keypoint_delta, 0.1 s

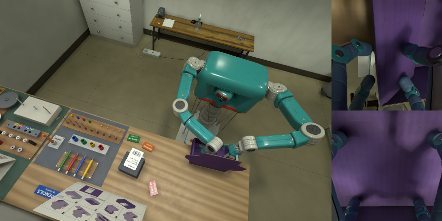R 337 1063 313, 0 100 -1, 53 -1 -85, 116, tips 0 -65 122, 65 0 122, 0 65 123, -65 0 123. L 474 1014 315, -16 99 3, -84 -12 -53, 49, tips 0 31 123, 32 0 124, 0 -31 123, -32 0 123. Base. Camera 1077, 7 85 52, 100 -8 0

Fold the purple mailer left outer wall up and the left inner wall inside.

R499518500509500488493501514t500505502i494500502m500498500r510500502 L483519502525509491534497496t500499500i500500499m500500500r501500500 B500500500
